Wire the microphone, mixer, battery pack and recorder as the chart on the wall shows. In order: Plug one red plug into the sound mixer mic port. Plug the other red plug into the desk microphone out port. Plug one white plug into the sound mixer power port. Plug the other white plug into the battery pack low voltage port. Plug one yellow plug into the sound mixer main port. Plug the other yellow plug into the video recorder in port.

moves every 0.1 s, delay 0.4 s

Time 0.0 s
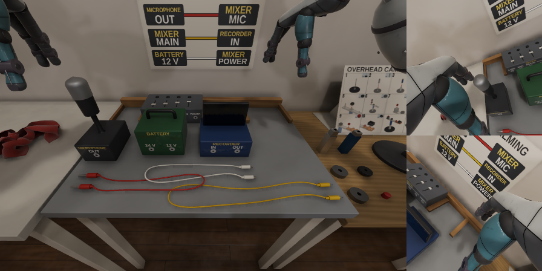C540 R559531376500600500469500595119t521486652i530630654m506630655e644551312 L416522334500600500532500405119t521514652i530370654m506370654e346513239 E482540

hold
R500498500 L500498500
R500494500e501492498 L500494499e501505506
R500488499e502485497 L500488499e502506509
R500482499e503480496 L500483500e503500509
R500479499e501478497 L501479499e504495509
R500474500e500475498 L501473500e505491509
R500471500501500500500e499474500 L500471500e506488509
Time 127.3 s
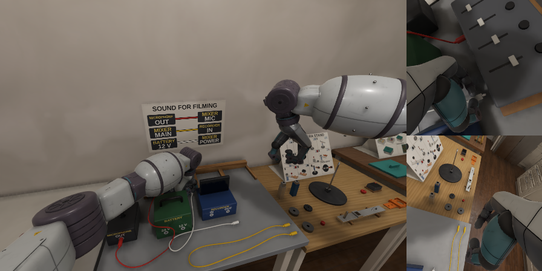C524 R573579377474597501597526498012t524535634i526581635m509554593e647525305 L483656416546587521582450529000t525456634i529431636m509444579e425581316 E486524

L500500500
L499500501
L498499503
L498499505499500499500
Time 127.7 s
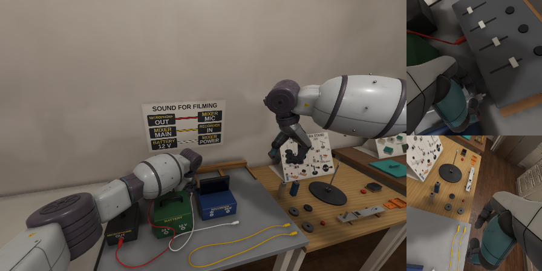C524 R573579377474597501597526498012t524535634i526581635m509554593e646525305 L482656416544586524582450527000t525456634i529431636m509444579e422581315 E486524

L499499505
L499500504
L499500503
L499500503500499501500
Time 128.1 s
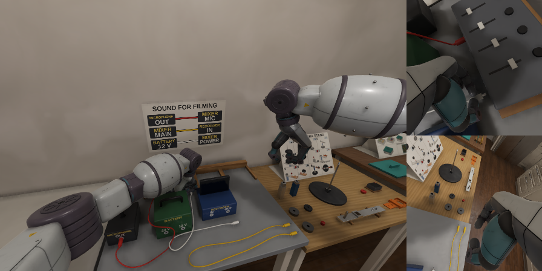C524 R573579377474597501597526498012t524535634i526581635m509554593e647525305 L482656418545586523582450527000t526456634i530431636m509444579e423581316 E486524

L500500503
L500500503500499500500
L499500503
L499500503500499500500
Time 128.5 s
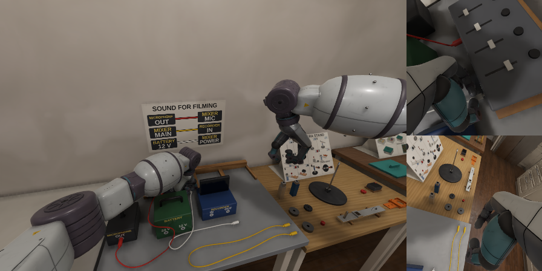C524 R573579377474597501597526498012t524535634i526581635m509554593e647525305 L481656419545586523582450528000t526456634i530431636m509444579e425580316 E486524

hold
hold
hold
L499500504t504481490i502519487
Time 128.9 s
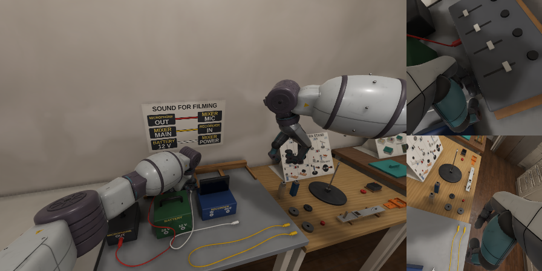C524 R573579377474597501597526498012t524535634i526581635m509554593e646525305 L481656420544586524582450529000t526456634i530431636m509444579e426580317 E486524

L499500506500499500500i502520486
L498500507t504480489
L497501507500499500500i504520487
L497501508500499500500
L497501509500498500500
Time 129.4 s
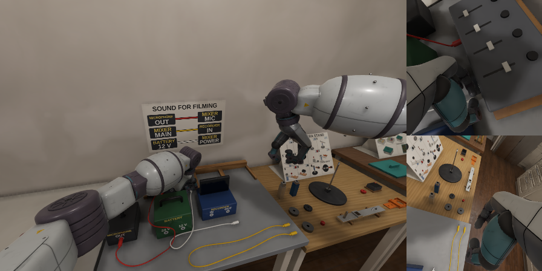C524 R573579377474597501597526498012t524535634i526581635m509554593e646525305 L481656420544586524582450529000t525456634i528431636m509444579e427580317 E486524

hold
L497501507t503480489
hold
hold
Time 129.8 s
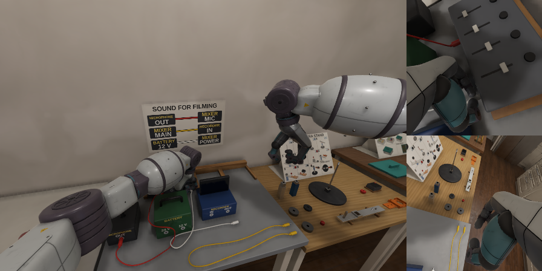C524 R573579377474597501597526498012t524535634i526581635m509554593e646525305 L481656422544586525581450531000t524455633i527431636m509444579e428580318 E486524

hold
hold
L499500504
L499500505
